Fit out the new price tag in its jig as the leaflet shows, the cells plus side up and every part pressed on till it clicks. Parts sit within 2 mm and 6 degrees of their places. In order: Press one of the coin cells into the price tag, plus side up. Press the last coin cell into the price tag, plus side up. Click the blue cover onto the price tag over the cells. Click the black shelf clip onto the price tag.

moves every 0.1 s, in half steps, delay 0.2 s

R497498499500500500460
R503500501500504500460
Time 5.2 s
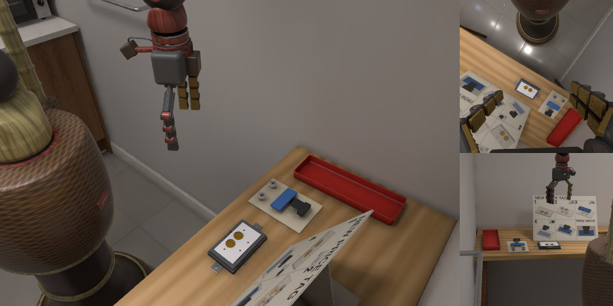C540 R475602393499600500514500599132e389475412

R508502503500508500460
R527512509500514500500
R551526518500518500460
R572538525502520499460
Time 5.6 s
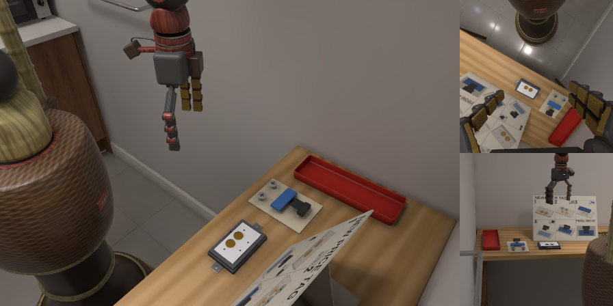C540 R477603394499600500519500598122e392476412

R584544530501520497460
R586548531501520497460
R584550530499520498460
R583552529501520497460
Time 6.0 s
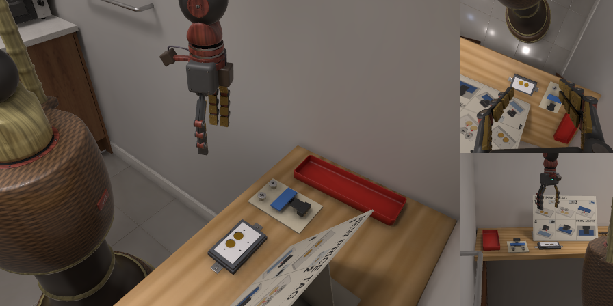C540 R494612399499600500533500594086e409482411

R581556530501520497460
R578562529501522497466
R575568526501522497500
R567572523501520497500
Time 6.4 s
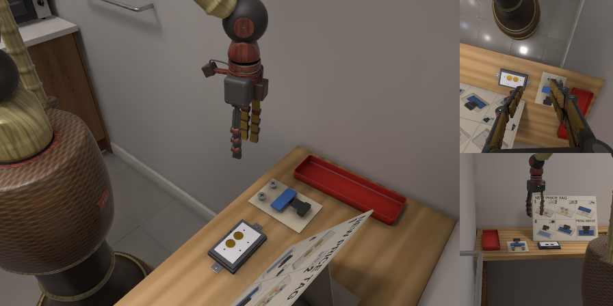C540 R511624406499600500546501589050e428491412

R559574520501520497500
R545568516501522497500
R532556511501522497500
R518536505501518497500
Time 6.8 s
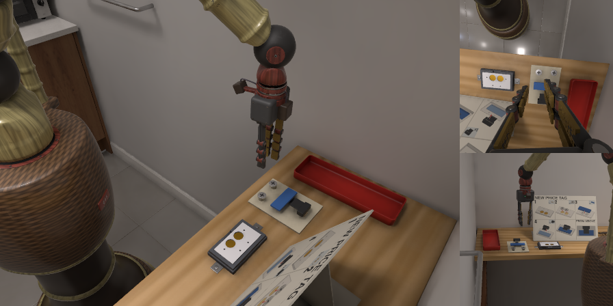C540 R523640410498600500559501581034e442503414

R507518501501512497500
R502504499501506497500
hold
R497496499499502498500
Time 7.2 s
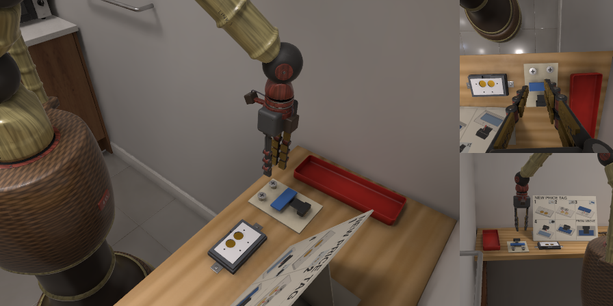C540 R526646411499600500566500575034e446507414

hold
hold
R495504498
R493514499
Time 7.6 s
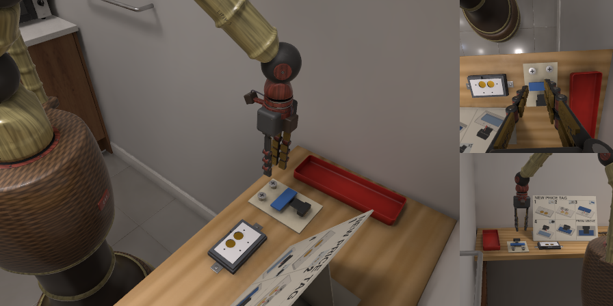C540 R526646411500600500567500574034e446507414

R485534501
R479550502
R475564503
R477566502
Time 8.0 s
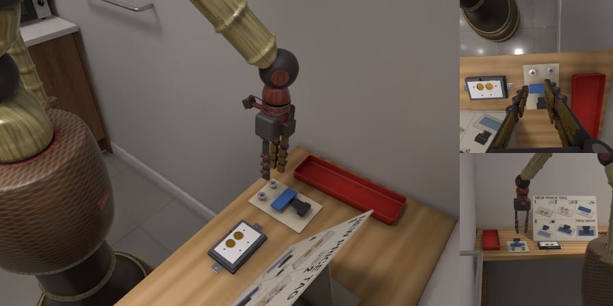C540 R524652412500600500567500574034e448510414

R479564503
R485558501
R491546500
R493534499
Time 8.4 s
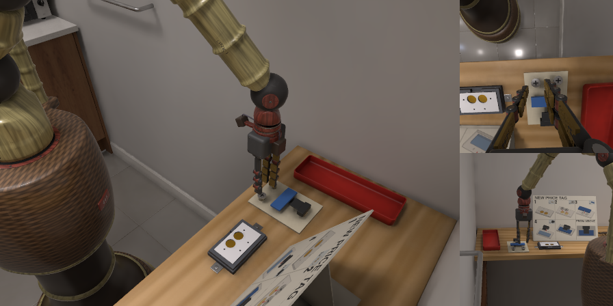C540 R520666412500600500567500574034e452516414

R497518499
R497508499
hold
hold
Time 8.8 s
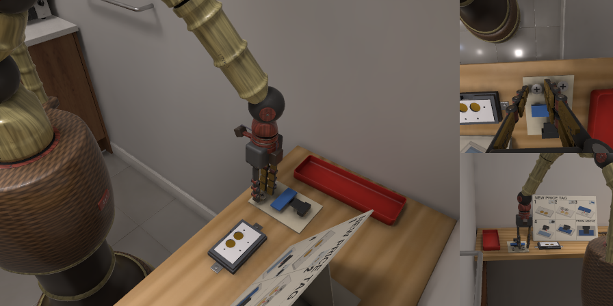C540 R520671412500600500567500574034e454519414

hold
hold
hold
R496492497
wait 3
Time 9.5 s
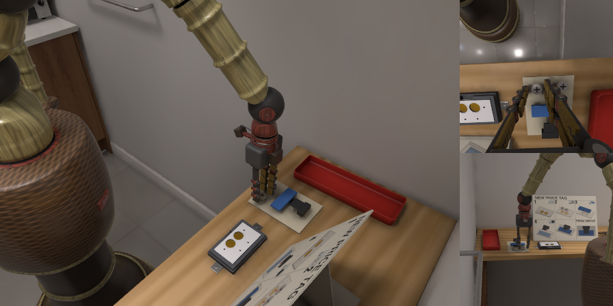C540 R520671412500600500567500574034e453519414

hold
R496500497
R496500497500500500480
R497500499
hold
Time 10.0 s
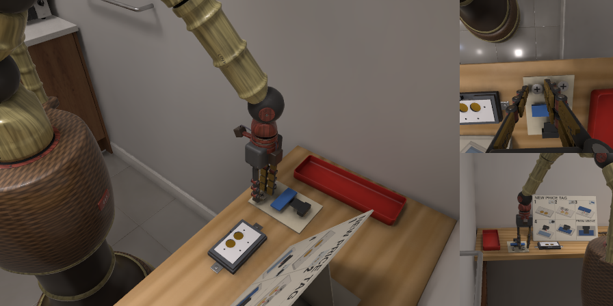C540 R519671412500600500567500574034e454519414

hold
hold
hold
hold
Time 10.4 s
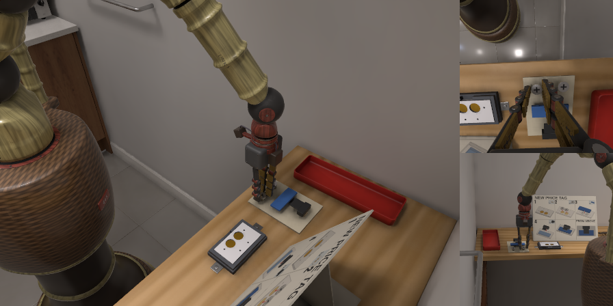C540 R520671412500600500567500574023e454519414

hold
hold
hold
hold
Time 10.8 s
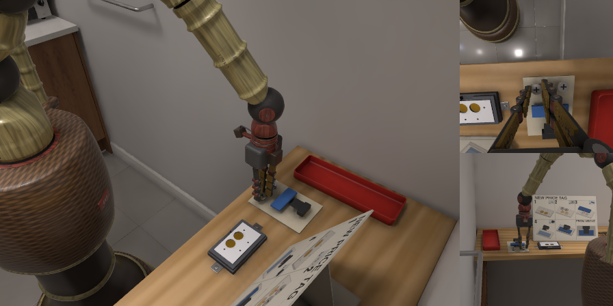C540 R520671412500600500567500574022e454519414

hold
R496484497
R495468494
R488440479
R475424459
R461432430
